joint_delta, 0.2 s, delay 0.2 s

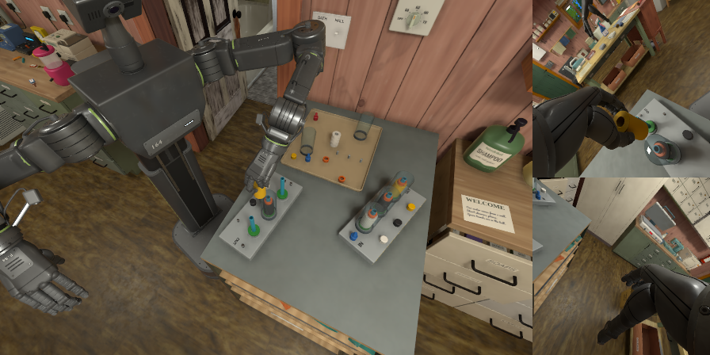R joints 108 113 -81 141 -92 79 -152, 324 -383 1174, 0 0 -100, 100 0 0, 81, tips 13 -10 103, 18 89 104, 3 90 105, -11 90 102, -24 88 86. L joints 104 45 -101 115 114 -51 -26, 422 48 1110, -1 1 -100, -1 100 1, 28, tips 12 -18 104, 21 -59 105, 6 -60 105, -9 -36 47, -18 -35 42. Torso joints 801. Base. Camera 697 -198 1651, -41 41 -81, 75 67 -4

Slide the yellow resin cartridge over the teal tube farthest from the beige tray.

R502499503501503503501500t500500500 L452379517397536490394485t501485497i499507499m500506498r500500500l501500500 T499 B500500500
